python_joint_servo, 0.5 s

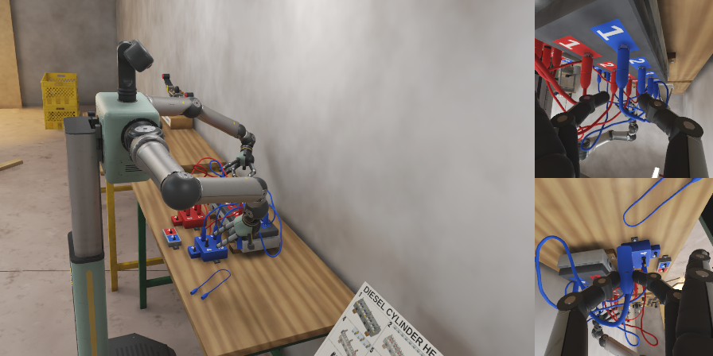R joints 94 92 -108 118 -59 24 -56, 384 -335 207, 5 58 -81, -99 10 1, 10, tips 0 -12 143, 23 85 143, 0 16 145, -23 89 140. L joints 88 26 -140 39 -12 91 -53, 614 218 192, -39 -73 -57, 88 -48 1, 35, tips 0 27 145, 23 -103 129, 0 -26 146, -23 -108 124. Torso joints 887. Base. Camera -190 -1623 1026, 42 82 -38, 90 -42 9
right.servo_j([1.642, 1.602, -1.882, 2.058, -1.024, 0.418, -0.972])
right.gripper.move(0.010)
right.move_thumb(0.000, -0.012, 0.143)
right.move_index(0.023, 0.085, 0.143)
right.move_middle(0.000, 0.016, 0.145)
right.move_ring(-0.023, 0.089, 0.140)
left.servo_j([1.528, 0.447, -2.436, 0.689, -0.214, 1.580, -0.925])
left.gripper.move(0.035)
left.move_thumb(0.000, 0.027, 0.145)
left.move_index(0.023, -0.103, 0.129)
left.move_middle(0.000, -0.026, 0.146)
left.move_ring(-0.023, -0.108, 0.124)
torso.move(0.887)
base.move(0.000, 0.000, 0.000)

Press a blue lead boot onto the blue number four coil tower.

right.servo_j([1.614, 1.628, -2.106, 2.287, -0.559, 0.359, -0.777])
right.gripper.move(0.000)
right.move_thumb(0.000, 0.026, 0.115)
right.move_index(0.023, 0.089, 0.141)
right.move_middle(0.000, -0.036, 0.101)
right.move_ring(-0.023, 0.089, 0.141)
left.servo_j([1.674, 0.493, -2.459, 0.736, -0.273, 1.602, -0.874])
left.gripper.move(0.034)
left.move_ring(-0.023, -0.103, 0.129)
torso.move(0.883)
